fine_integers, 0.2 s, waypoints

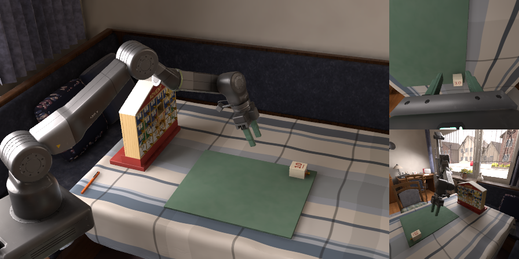R 786 -264 136, 14 -36 -92, 94 35 0, 55. Base. Camera -463 -1225 1134, 60 61 -52, 69 -72 -5
78632,-26366,13573,15939,23054,-3127,5470,0,0,0

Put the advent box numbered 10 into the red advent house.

83077,-35944,12564,14317,20698,-5218,5470,-15,0,-1
